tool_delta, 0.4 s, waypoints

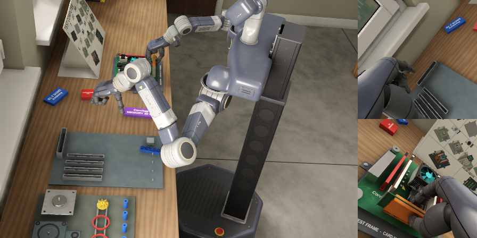R 14 1214 1774, -3 100 -1, -100 -3 -3, 7, tips 16 34 123, 25 56 126, 10 56 125, -10 43 56, -22 41 51. L -144 1042 1219, -1 100 0, 94 1 -33, 72, tips 15 13 123, 15 -106 123, 6 -43 74, -10 -40 66, -21 -39 59. Base. Camera 1293, 7 66 75, 99 -11 0

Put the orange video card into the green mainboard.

R500499510501500500493t503533485i494481491m495484492r500500500l500500500 L500500500500500500501t500500500i500499500m500500500r500500500l501500499 B500500500
